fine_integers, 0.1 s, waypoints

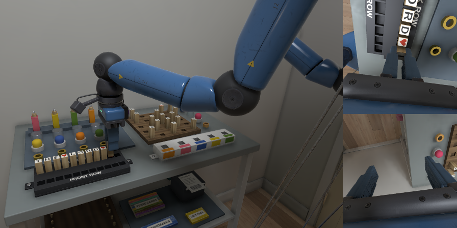R 455 -85 1028, 17 6 -98, -1 100 6, 94. L 404 473 910, 0 0 -100, 100 0 0, 14. Base. Camera -182 630 1255, 79 -47 -38, -49 -87 6
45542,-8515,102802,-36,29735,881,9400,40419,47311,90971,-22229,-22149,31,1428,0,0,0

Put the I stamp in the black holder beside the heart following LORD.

45509,-8524,102786,-28,29850,826,9400,40419,47311,90371,-22146,-22232,0,30,-23,-39,-5
